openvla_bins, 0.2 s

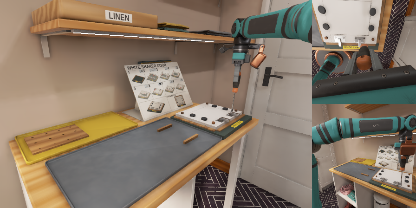R 387 -121 863, -1 95 30, 51 -25 82, 31. Base. Camera 352, 1 -95 -30

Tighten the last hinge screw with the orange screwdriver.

128 127 128 127 191 148 59 128 128 128
